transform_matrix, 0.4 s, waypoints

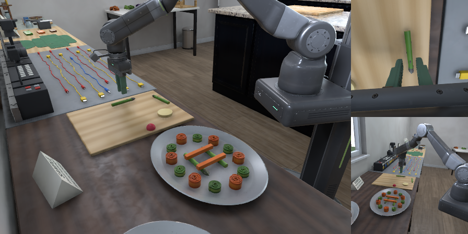R 708 -164 70, 0 1 -100, 45 -89 0, 24. Camera 631 793 461, -12 -87 -49, -99 15 -2
matrix: 0.892 0.452 0.001 0.708 0.452 -0.892 0.005 -0.164 0.004 -0.004 -1.000 0.070; gripper: 0.024

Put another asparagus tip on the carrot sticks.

matrix: 0.892 0.452 0.001 0.709 0.452 -0.892 0.005 -0.164 0.003 -0.004 -1.000 0.025
